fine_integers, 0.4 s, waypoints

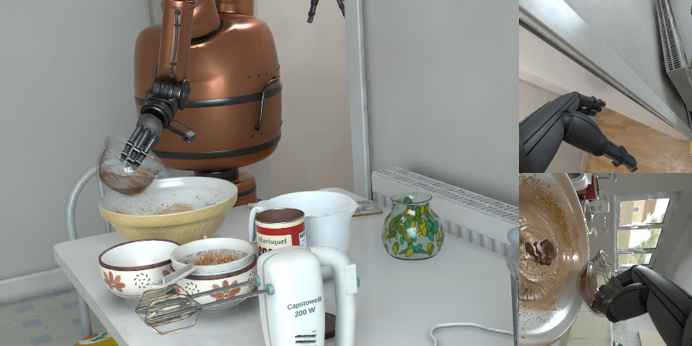R 131 -684 911, -37 -56 -74, 52 -79 33, 0, tips 13 31 103, 17 42 104, 4 42 104, -10 46 102. L 362 -29 1123, 0 0 -100, -100 0 0, 81, tips 13 10 103, 18 -89 104, 3 -89 105, -11 -90 102. Camera 970 -2154 1298, -35 90 -25, 94 34 -8
13102,-68428,91080,24764,5881,-7172,0,1338,3059,10348,1734,4192,10405,424,4162,10410,-1030,4555,10228,36249,-2933,112344,-22222,22204,10,8060,1261,1029,10332,1775,-8900,10427,337,-8949,10526,-1055,-9013,10209

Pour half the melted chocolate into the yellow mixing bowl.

13534,-68314,90398,23140,6270,-10418,0,1348,6161,8648,1538,2303,9242,419,3214,9806,-985,3968,10018,36223,-2913,112354,-22224,22205,3,8060,1261,1029,10332,1775,-8900,10427,337,-8949,10526,-1055,-9013,10209
